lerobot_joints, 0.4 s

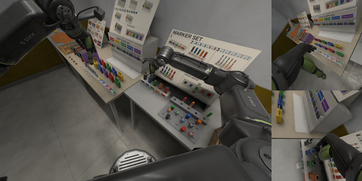R joints 75 49 -71 100 51 -77 54, 573 -236 114, 1 -1 -100, 100 -8 1, 1, tips 15 34 124, 16 56 125, 7 44 66, -10 42 58, -22 41 53. L joints 100 28 -70 90 -114 96 -123, 555 99 300, 0 0 -100, -100 0 0, 96, tips 15 12 123, 21 -106 124, 4 -106 125, -13 -107 122, -28 -104 102. Torso joints 378. Base. Camera 100 -18 523, 64 -14 -76, -21 -98 0
{"right_j1.pos": 75.3, "right_j2.pos": 48.6, "right_j3.pos": -70.9, "right_j4.pos": 99.7, "right_j5.pos": 51.1, "right_j6.pos": -77.2, "right_j7.pos": 54.4, "right_grip.pos": 1, "right_thumb_x.pos": 15.4, "right_thumb_y.pos": 34.3, "right_thumb_z.pos": 124.3, "right_index_x.pos": 16.3, "right_index_y.pos": 56.0, "right_index_z.pos": 125.5, "right_middle_x.pos": 6.8, "right_middle_y.pos": 44.5, "right_middle_z.pos": 66.1, "right_ring_x.pos": -9.8, "right_ring_y.pos": 42.1, "right_ring_z.pos": 58.3, "right_little_x.pos": -22.0, "right_little_y.pos": 40.7, "right_little_z.pos": 53.3, "left_j1.pos": 100.2, "left_j2.pos": 27.7, "left_j3.pos": -70.2, "left_j4.pos": 90.5, "left_j5.pos": -113.6, "left_j6.pos": 96.3, "left_j7.pos": -122.7, "left_grip.pos": 100, "left_thumb_x.pos": 15.1, "left_thumb_y.pos": 12.0, "left_thumb_z.pos": 123.1, "left_index_x.pos": 21.1, "left_index_y.pos": -105.6, "left_index_z.pos": 124.2, "left_middle_x.pos": 4.0, "left_middle_y.pos": -106.2, "left_middle_z.pos": 125.3, "left_ring_x.pos": -12.6, "left_ring_y.pos": -106.9, "left_ring_z.pos": 121.5, "left_little_x.pos": -28.1, "left_little_y.pos": -104.4, "left_little_z.pos": 102.2, "t1.pos": 377.7, "forward.pos": 0.0, "left.pos": 0.0, "turn_left.pos": 0.0}

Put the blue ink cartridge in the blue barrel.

{"right_j1.pos": 75.4, "right_j2.pos": 48.8, "right_j3.pos": -73.1, "right_j4.pos": 99.5, "right_j5.pos": 50.5, "right_j6.pos": -75.3, "right_j7.pos": 55.4, "right_grip.pos": 0, "right_thumb_x.pos": 16.1, "right_thumb_y.pos": 40.1, "right_thumb_z.pos": 122.3, "right_index_x.pos": 17.1, "right_index_y.pos": 50.5, "right_index_z.pos": 123.7, "right_middle_x.pos": 6.8, "right_middle_y.pos": 44.5, "right_middle_z.pos": 66.2, "right_ring_x.pos": -9.9, "right_ring_y.pos": 42.1, "right_ring_z.pos": 58.2, "right_little_x.pos": -21.7, "right_little_y.pos": 40.7, "right_little_z.pos": 53.4, "left_j1.pos": 100.3, "left_j2.pos": 27.7, "left_j3.pos": -70.2, "left_j4.pos": 90.4, "left_j5.pos": -113.6, "left_j6.pos": 96.3, "left_j7.pos": -122.7, "left_grip.pos": 100, "left_thumb_x.pos": 15.0, "left_thumb_y.pos": 12.0, "left_thumb_z.pos": 123.1, "left_index_x.pos": 21.1, "left_index_y.pos": -105.6, "left_index_z.pos": 124.2, "left_middle_x.pos": 4.0, "left_middle_y.pos": -106.2, "left_middle_z.pos": 125.3, "left_ring_x.pos": -12.6, "left_ring_y.pos": -106.9, "left_ring_z.pos": 121.5, "left_little_x.pos": -28.1, "left_little_y.pos": -104.4, "left_little_z.pos": 102.2, "t1.pos": 376.9, "forward.pos": 0.0, "left.pos": 0.0, "turn_left.pos": 0.0}
